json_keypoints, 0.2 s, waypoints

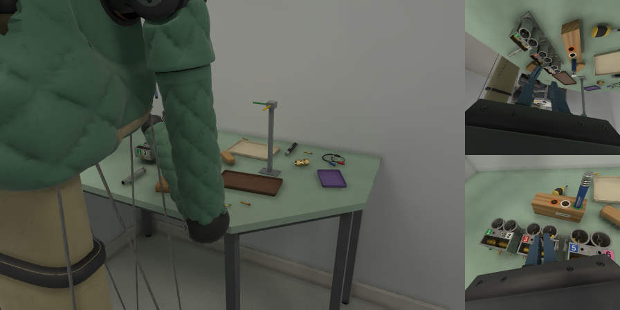R 621 130 105, 76 19 -61, 28 -96 5, 6. L 774 252 260, -50 -42 -75, 64 -76 0, 30. Base. Camera -571 -628 658, 85 35 -40, 37 -93 -1
{"right": {"points": [529.1, 107.2, 179.0, 617.1, 143.1, 104.7, 624.5, 117.8, 105.9]}, "left": {"points": [834.7, 303.0, 350.3, 790.5, 233.0, 259.8, 758.0, 271.6, 259.9]}, "base": [0.0, 0.0, 0.000]}

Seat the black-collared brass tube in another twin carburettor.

{"right": {"points": [529.1, 100.7, 178.6, 616.7, 138.8, 104.9, 623.6, 115.4, 104.9]}, "left": {"points": [834.6, 302.3, 350.6, 790.4, 232.3, 260.1, 757.9, 270.9, 260.2]}, "base": [0.0, 0.2, 0.000]}
